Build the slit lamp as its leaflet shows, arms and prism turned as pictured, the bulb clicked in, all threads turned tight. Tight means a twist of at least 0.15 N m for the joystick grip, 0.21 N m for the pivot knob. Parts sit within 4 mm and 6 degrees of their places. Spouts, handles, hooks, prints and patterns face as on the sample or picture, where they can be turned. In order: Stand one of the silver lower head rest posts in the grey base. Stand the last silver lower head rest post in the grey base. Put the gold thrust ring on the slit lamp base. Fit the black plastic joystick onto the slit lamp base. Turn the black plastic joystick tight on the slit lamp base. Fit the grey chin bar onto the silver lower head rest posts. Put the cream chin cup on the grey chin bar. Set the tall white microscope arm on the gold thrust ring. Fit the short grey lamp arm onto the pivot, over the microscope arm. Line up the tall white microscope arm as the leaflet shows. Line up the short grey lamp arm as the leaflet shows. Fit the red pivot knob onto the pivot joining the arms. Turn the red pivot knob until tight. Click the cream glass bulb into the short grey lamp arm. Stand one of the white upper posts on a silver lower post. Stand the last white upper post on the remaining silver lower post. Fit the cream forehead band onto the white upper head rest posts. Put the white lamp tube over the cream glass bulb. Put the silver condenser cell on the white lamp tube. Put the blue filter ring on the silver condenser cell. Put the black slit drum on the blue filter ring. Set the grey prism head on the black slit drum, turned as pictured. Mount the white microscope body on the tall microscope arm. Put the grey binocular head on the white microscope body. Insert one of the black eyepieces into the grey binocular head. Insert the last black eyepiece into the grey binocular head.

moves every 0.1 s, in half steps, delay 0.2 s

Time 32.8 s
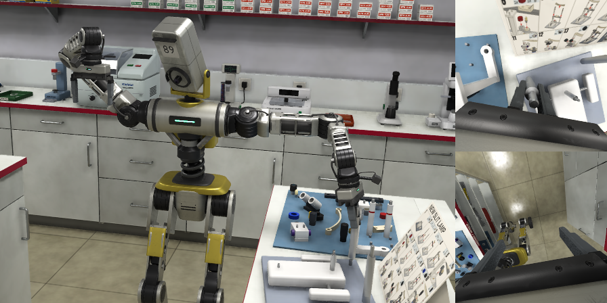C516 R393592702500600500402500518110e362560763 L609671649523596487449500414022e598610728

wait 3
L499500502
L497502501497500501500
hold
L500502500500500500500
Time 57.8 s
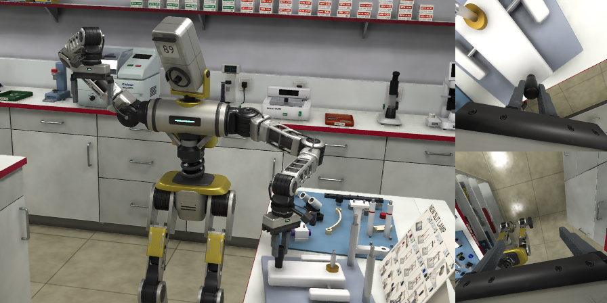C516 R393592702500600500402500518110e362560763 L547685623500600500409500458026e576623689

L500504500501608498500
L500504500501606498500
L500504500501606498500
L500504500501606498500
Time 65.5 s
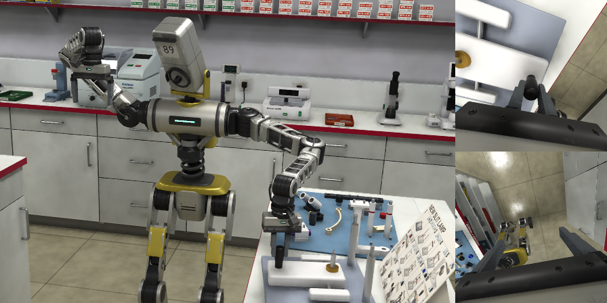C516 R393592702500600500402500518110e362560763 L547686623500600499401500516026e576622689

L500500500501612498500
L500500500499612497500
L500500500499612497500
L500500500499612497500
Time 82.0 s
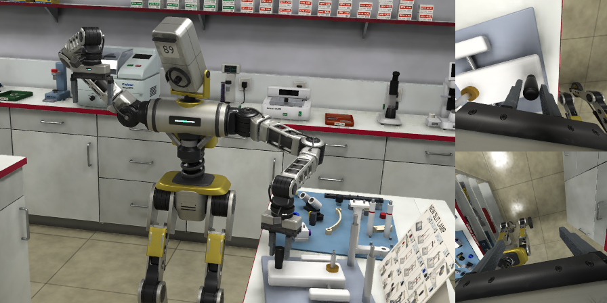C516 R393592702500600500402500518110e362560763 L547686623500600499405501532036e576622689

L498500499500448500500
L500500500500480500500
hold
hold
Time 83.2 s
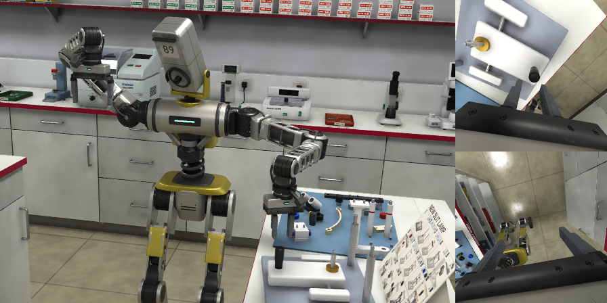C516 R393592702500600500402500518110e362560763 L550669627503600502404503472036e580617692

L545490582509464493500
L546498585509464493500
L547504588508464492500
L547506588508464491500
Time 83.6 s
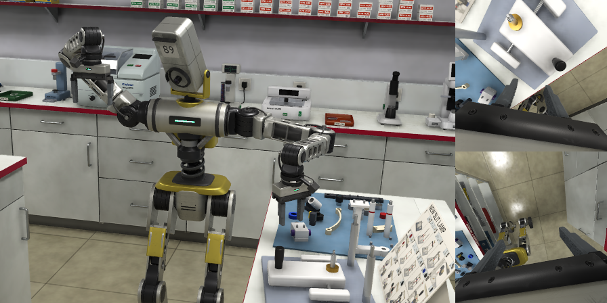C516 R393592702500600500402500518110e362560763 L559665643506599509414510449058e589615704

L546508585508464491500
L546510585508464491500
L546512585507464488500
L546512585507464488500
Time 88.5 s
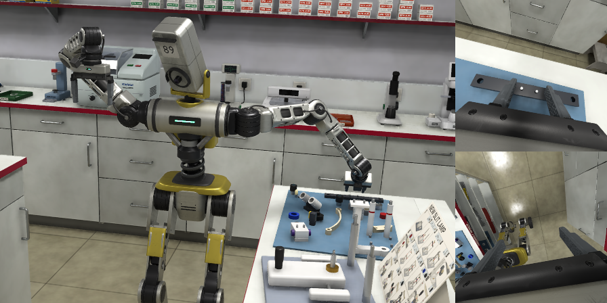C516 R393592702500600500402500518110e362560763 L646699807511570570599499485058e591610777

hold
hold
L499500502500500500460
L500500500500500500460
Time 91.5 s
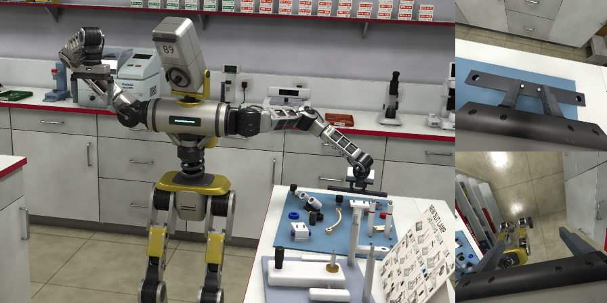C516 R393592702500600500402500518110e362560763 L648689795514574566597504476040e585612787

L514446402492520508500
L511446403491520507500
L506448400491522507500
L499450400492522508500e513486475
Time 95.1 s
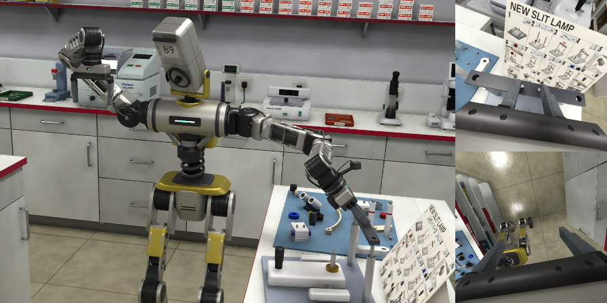C516 R393592702500600500402500518110e362560763 L609654622570571499498500400040e581618694

hold
L500502500501500498500
L500506500
hold
hold
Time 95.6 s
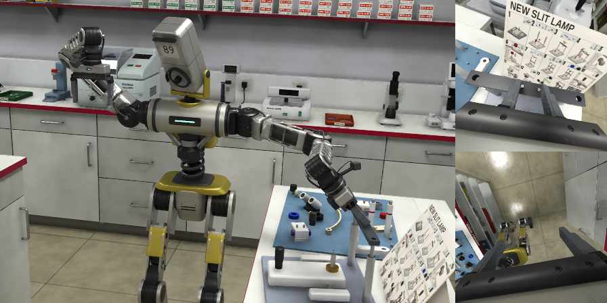C516 R393592702500600500402500518110e362560763 L609655622571571499498500400040e581619694

L499502502
L499506502
L500508500
L500506500
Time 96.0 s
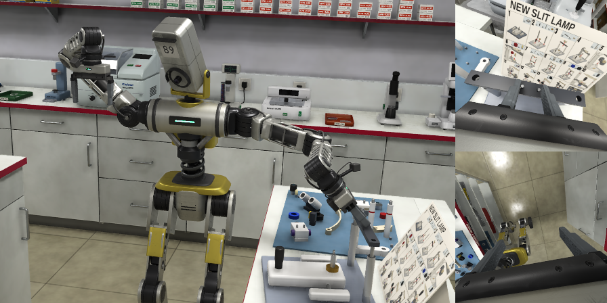C516 R393592702500600500402500518110e362560763 L609656622571571499499500400040e581619694

L500508500
L500508500
hold
hold
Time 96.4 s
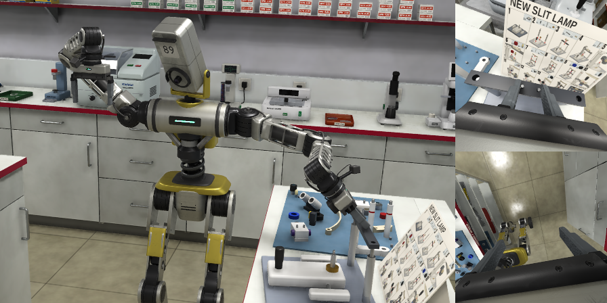C516 R393592702500600500402500518110e362560763 L609658622571571499499500400040e581620694

hold
L498510499
L498522499
L500526500
L502524501
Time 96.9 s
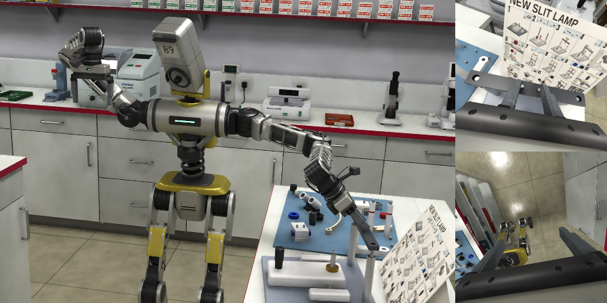C516 R393592702500600500402500518110e362560763 L609659622571571499498500400040e581620694

L500518500
L499512502500500500510
hold
L500504500
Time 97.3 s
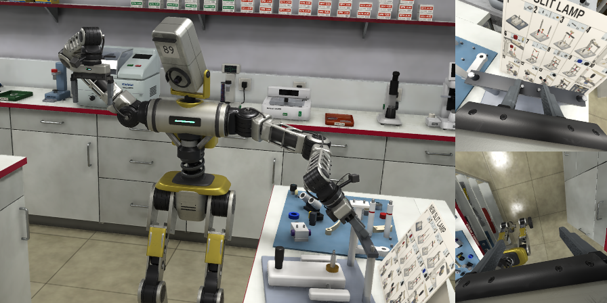C516 R393592702500600500402500518110e362560763 L609664622571571499499500400043e581622694

hold
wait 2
L500476500
L502448501
L505430504501504503500
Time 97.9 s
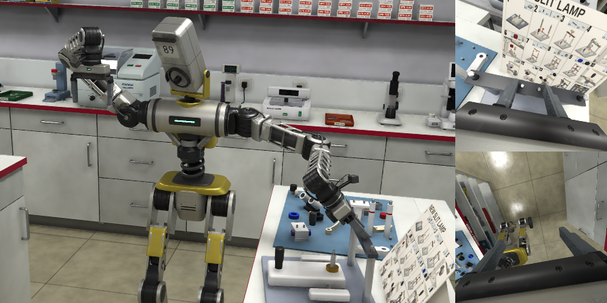C516 R393592702500600500402500518110e362560763 L609664622571571499498500400051e581621694

L510430513504508506500
L521444527505514509500
L538460543506516511500
L552476561508520512500
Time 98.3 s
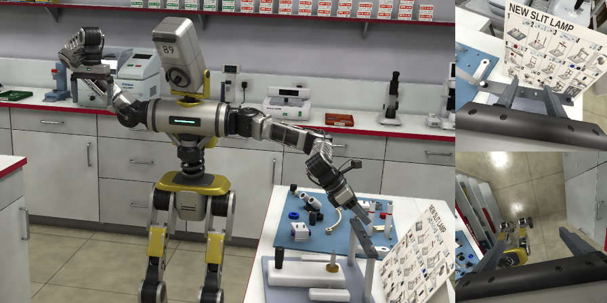C516 R393592702500600500402500518110e362560763 L610650624569573497494502400050e585616698

L560488573507524514540
L563498581507524514540
L562506585507526514524
L555510591507526514500
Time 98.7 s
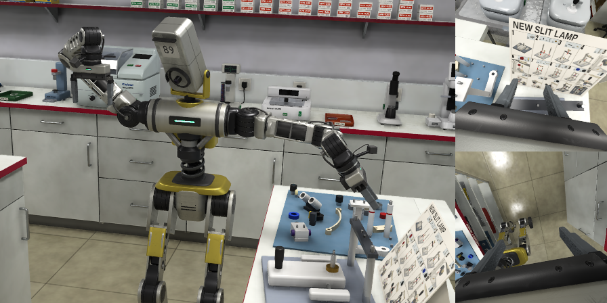C516 R393592702500600500402500518110e362560763 L621645637560579491478505403083e595613716

L549514595505526513500
L543516597506528511500e510482613
L537518601504528511500e500488611
L530520602502528510500
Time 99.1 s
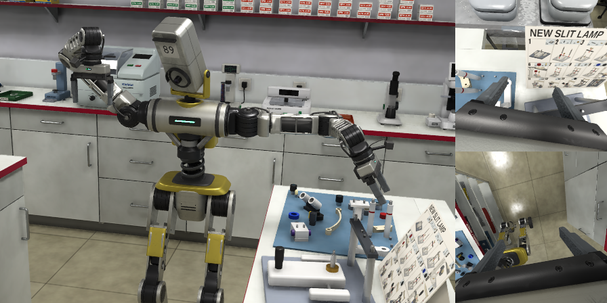C516 R393592702500600500402500518110e362560763 L633648657550585484459507409092e599608740

L528522603502526510500
L524522602503528508500
L521522603501528507500e471506594
L521522605499528506500e467516588
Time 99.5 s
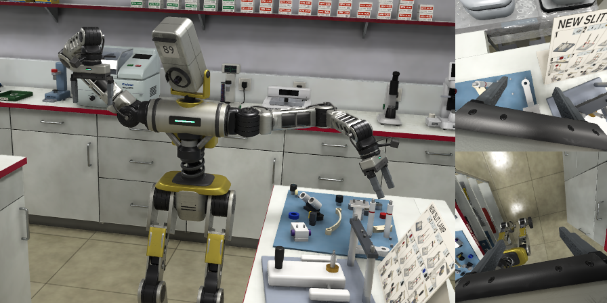C516 R393592702500600500402500518110e362560763 L639652679540588476441505420092e596606764

L521522605500528504500e464520580
L523522603500530504500e460518572
L525522600498528504500e463526560
L528518592499526502500e470530544
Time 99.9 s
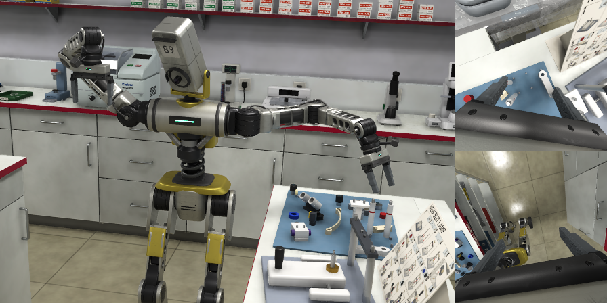C516 R393592702500600500402500518110e362560763 L644657701531590469425503434092e588609781

L529518580498524499500
L530534561498524499500
L529552545498522499500
L521572527498522499500
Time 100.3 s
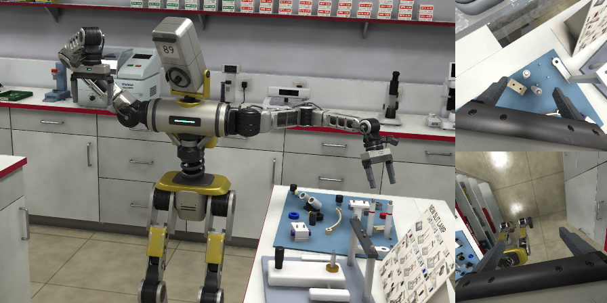C516 R393592702500600500402500518110e362560763 L650661720523589462414501449092e583616788

L513586514496524498500
L506596507496526498500
L503600503494526498500e501564477
L500586500494520498500e498556480
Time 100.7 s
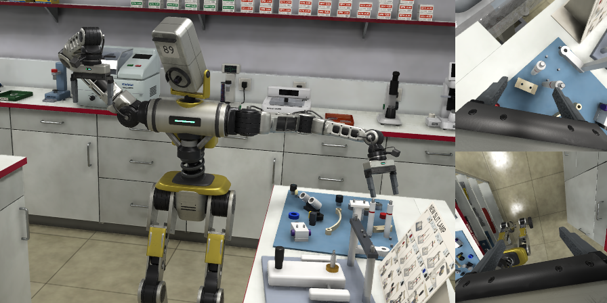C516 R393592702500600500402500518110e362560763 L654678725516588456406500465092e584625786

L498566499496514498500e499540482
L500538500501508498500e501522487
L500516500
L500504500500500500500
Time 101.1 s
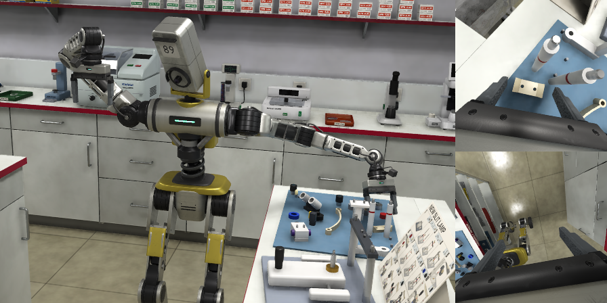C516 R393592702500600500402500518110e362560763 L654694725511587451403500478092e584635782

L500502500
hold
L500500500
hold
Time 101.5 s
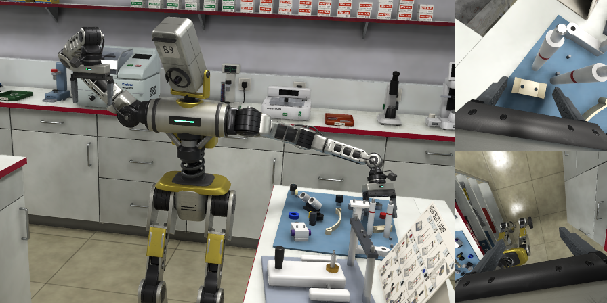C516 R393592702500600500402500518110e362560763 L654696725511587451402500478092e584635782

hold
L499518502
L499536502
L500546500
L501542498
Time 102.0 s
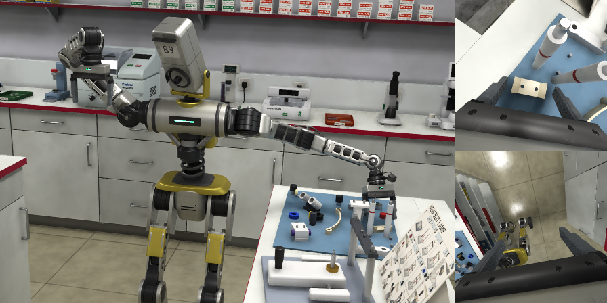C516 R393592702500600500402500518110e362560763 L654699725511587451402500478092e583637781

L500526500
hold
hold
L500500500501500498460
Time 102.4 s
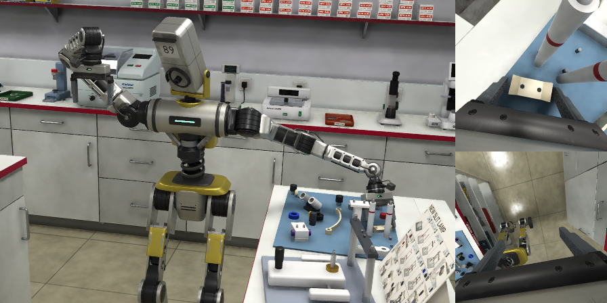C516 R393592702500600500402500518110e362560763 L654705725511587451402500478092e583640779

L500500500500500500460
L500500500500500500460
L500500500500500500490
L500500500500500500490
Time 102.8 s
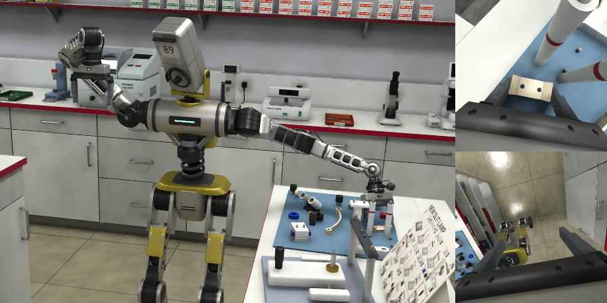C516 R393592702500600500402500518110e362560763 L654705725511587452402501478075e583640779

L500500500500500500490
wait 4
L500484500
L500466500
L500440500501492503500
L503420499503484503500e501456522
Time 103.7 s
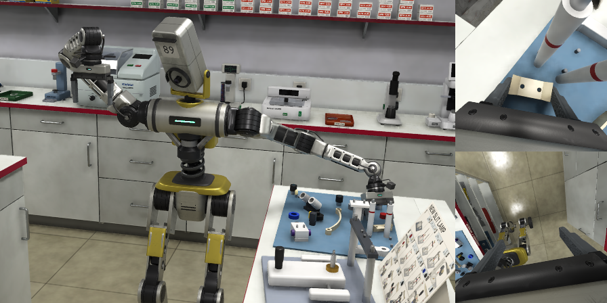C516 R393592702500600500402500518110e362560763 L654702725511587452402501478075e583638780

L504402495505478504500e504446521
L506394492507476505500e507442514
L508394482506474502500
L510396472506474502500
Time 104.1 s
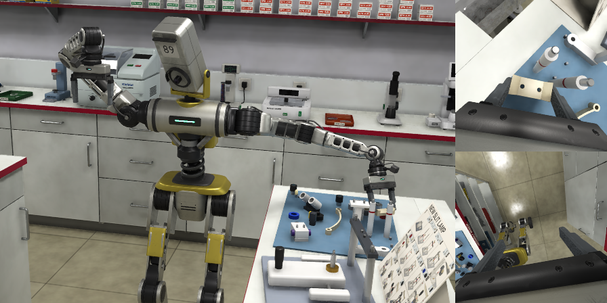C516 R393592702500600500402500518110e362560763 L655682724516589457407499464075e584627785

L512402462505474504500
L514410452503474503500
L513426440504476502500
L507440429502476501500e528468451
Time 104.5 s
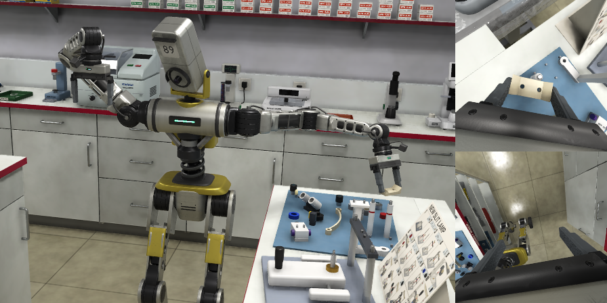C516 R393592702500600500402500518110e362560763 L657661717521591463415498447075e588613781

L497454416502476501500e525474447
L487466408503474499500e525478441
L479478402503474499500
L472486399502474501500
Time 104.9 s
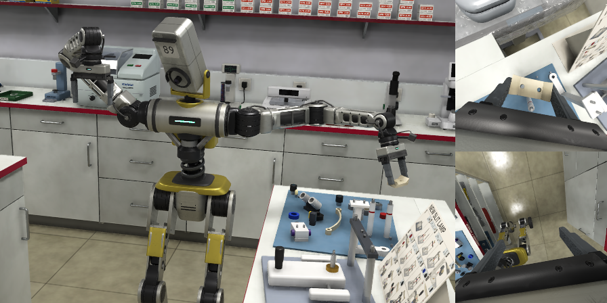C516 R393592702500600500402500518110e362560763 L657651699527592470426500432075e594607769

L464494400500474500500
L460500400501474498500
L457504401501474498500e514508417
L457506401499472497500e510518415
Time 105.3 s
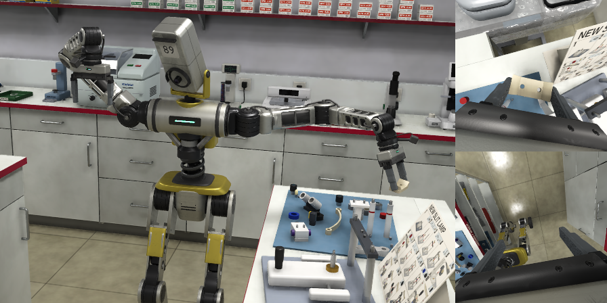C516 R393592702500600500402500518110e362560763 L649649678533592477441501419075e598604754

L457506403500472496500e504522410
L451504405500474496500
L446508407500474496500
L445504409498474495500
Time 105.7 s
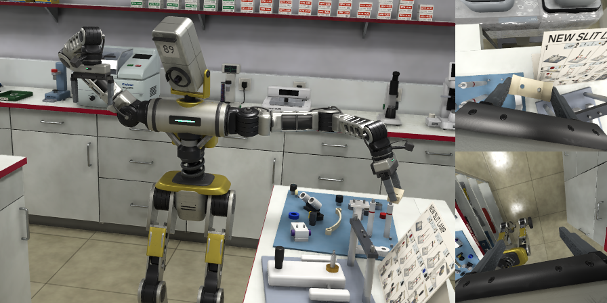C516 R393592702500600500402500518110e362560763 L640650657539591484458502409075e599608735

L440504411498474495500
L434504415498474495500
L427504421498474495500
L424504428496476494500
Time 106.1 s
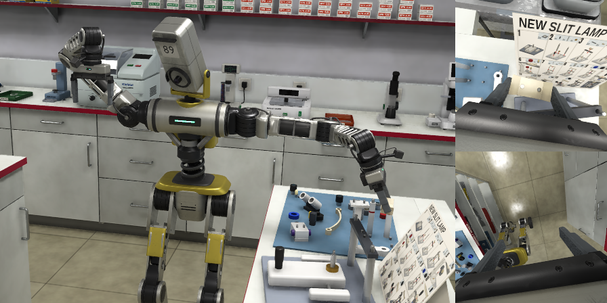C516 R393592702500600500402500518110e362560763 L627651638544589492476502403075e594614713

L430510440496478494500
L442520451498482495500
L460530467498486495500
L476536481497490497500
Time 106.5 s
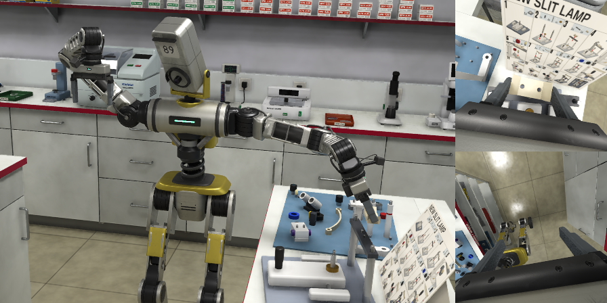C516 R393592702500600500402500518110e362560763 L612654625549587497493501400075e584617697

L491528492498494499500
L497514497
L498506499
hold
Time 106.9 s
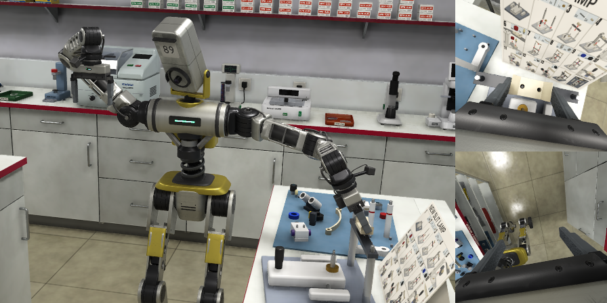C516 R393592702500600500402500518110e362560763 L609659622550587499498500400075e582619694

hold
hold
L502502501503498499500
L502506501
hold
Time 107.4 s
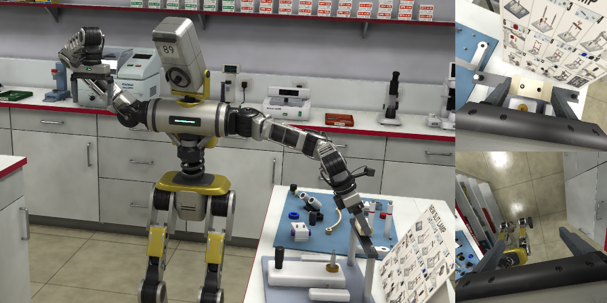C516 R393592702500600500402500518110e362560763 L609660622550586500499501400075e581620694

L500502500
L499504502
L500506500
L500508500
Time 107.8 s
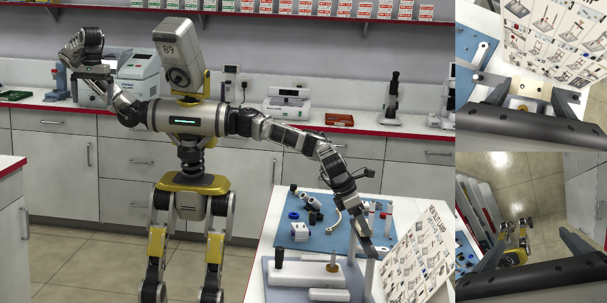C516 R393592702500600500402500518110e362560763 L609661622550586500499501400075e581620694

L500508500
L500510500
L500512500
L500514500
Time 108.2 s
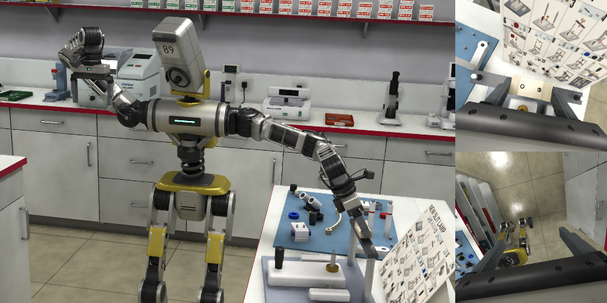C516 R393592702500600500402500518110e362560763 L609662622551586500499501400075e581620694

L501514498502502501500
hold
hold
L500510500
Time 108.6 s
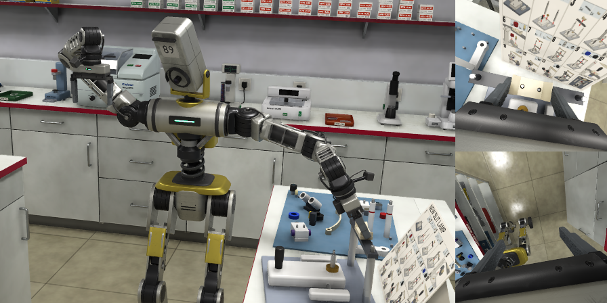C516 R393592702500600500402500518110e362560763 L609663622551586500498501400075e581621694

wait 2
L501512498
L503516499
L503520499
L504522500
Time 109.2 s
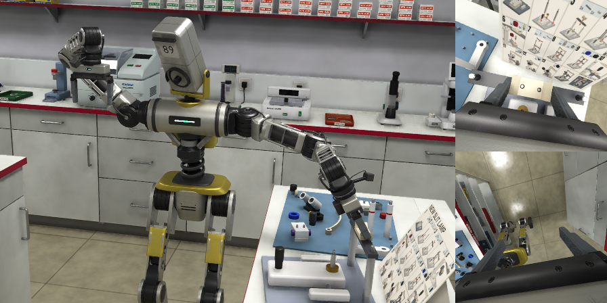C516 R393592702500600500402500518110e362560763 L609663622551586500498501400075e581621694

L504524500
L504526500
L503520499
L503514499
L502510501
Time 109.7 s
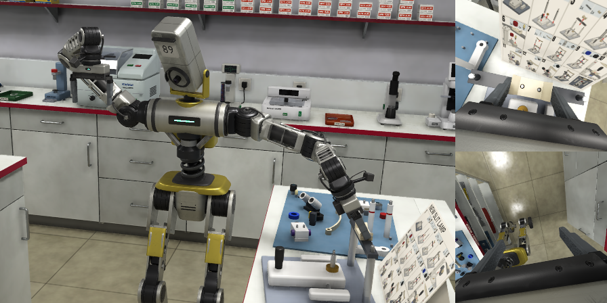C516 R392592702500600500402500518110e362560763 L609663622551586500498501400075e581621694

L500508500502502501510
L500506500
hold
hold
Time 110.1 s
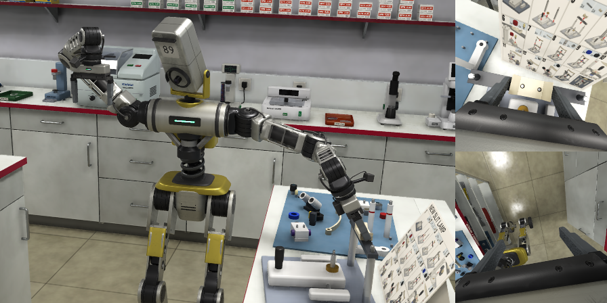C516 R393592702500600500402500518110e362560763 L609664622550586500498501400085e581621694

hold
hold
L500474500
L500448500
L504434502500508504500
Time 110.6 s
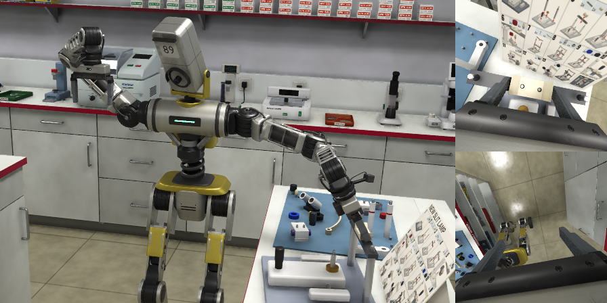C516 R393592702500600500402500518110e362560763 L609664622550586500497502400085e581620694

L508436508501516507500
L518444519502524512500
L529454528501530513500
L538466538499534513500
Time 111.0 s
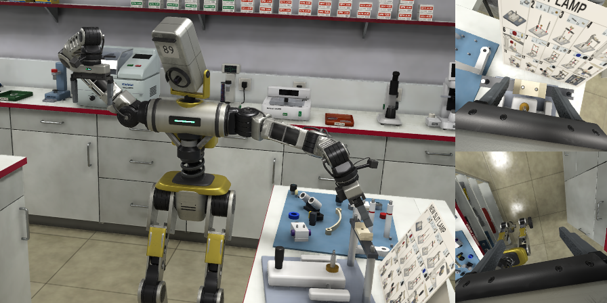C516 R393592702500600500402500518110e362560763 L610650623547588497489502401085e584616697

L543476542497536512460
L542484549498536510460
L541488552498536510469
L535492554496536509500
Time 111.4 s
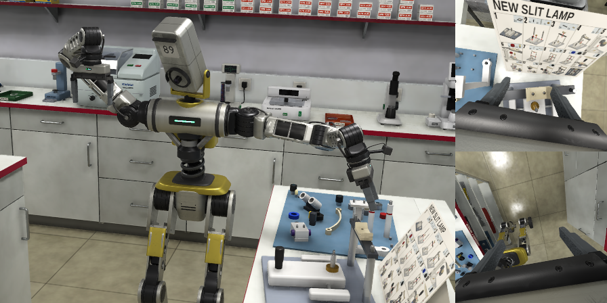C516 R393592702500600500402500518110e362560763 L618643631536592485465499406052e592613710

L532494557494536508500
L528498562493536506500
L524502565492536503500
L520504565490536502500e511488592
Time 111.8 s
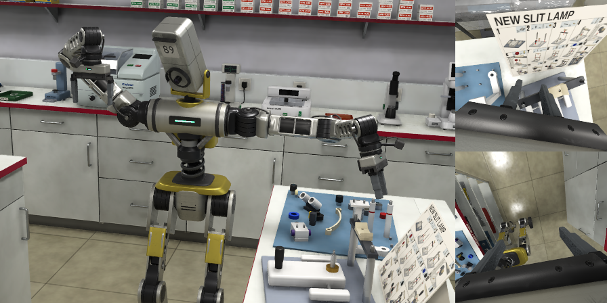C516 R393592702500600500402500518110e362560763 L626642643525593474441493419036e598610728

L516506565490536502500e503494590
L511510566491536501500
L506516568490536498500
L500520565488536497500
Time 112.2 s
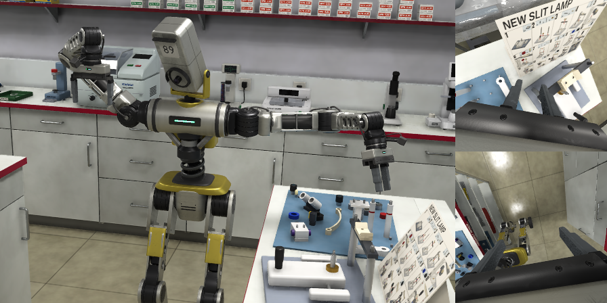C516 R393592702500600500402500518110e362560763 L630643657515591462422487438036e599607748

L497524564486534496500
L491530561487534494500
L487534560486534492500e477530573
L482536558486534492500
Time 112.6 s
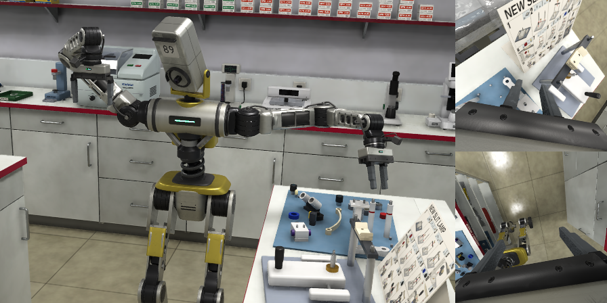C516 R393592702500600500402500518110e362560763 L630647671507587451409485462036e596608766

L477540553484534491500
L475544548483532488500
L474546545483530488500
L473550537483528488500
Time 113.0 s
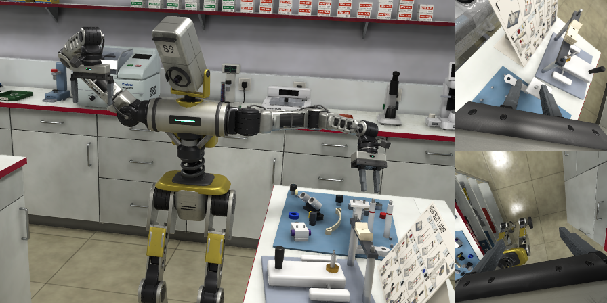C516 R393592702500600500402500518110e362560763 L625656683499580440401489487036e589617780

L476550525483526488500e470556529
L482544506488522488500e482546512
L490534493492516492500e492534499
L496522489495508496500
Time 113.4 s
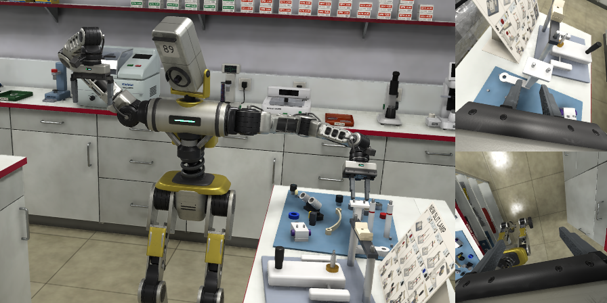C516 R393592702500600500402500518110e362560763 L620666690493572431400497507036e583627787

L499512493
hold
hold
L501500498
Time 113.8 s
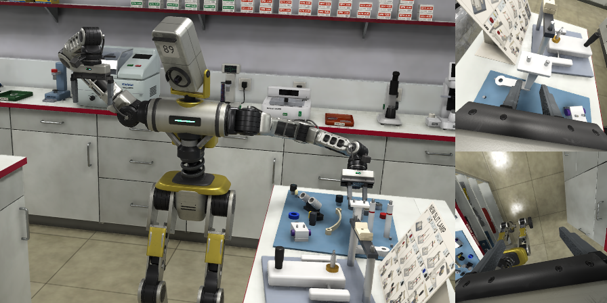C516 R393592702500600500402500518110e362560763 L619670688491571430401500513036e582630786

hold
L500500500
hold
L499502497
L496516483
L494532469
